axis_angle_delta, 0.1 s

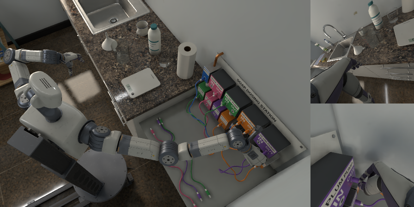R 383 -953 227, 48 -32 -81, -56 -83 0, 0, tips 13 39 124, 16 56 127, 6 44 67, -9 40 59, -21 39 54. L 398 200 273, 0 0 -100, -100 0 0, 96, tips 15 12 123, 21 -106 124, 4 -106 125, -13 -107 122, -28 -104 102. Base. Camera -151 -688 1375, 42 26 -87, 47 -88 -4

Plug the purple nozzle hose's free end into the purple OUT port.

right position: 1.6 -0.1 -0.3; rotation: -0.25 -0.55 0.80 1.0; gripper: 0.0; thumb: 0.4 1.6 -0.5; index: 0.4 -2.3 -0.9; middle: 0.0 0.0 -0.3; ring: -0.1 0.1 -0.2; little: 0.0 0.0 -0.1
left position: 0.0 0.1 0.0
base: 0.0 0.0 0.0
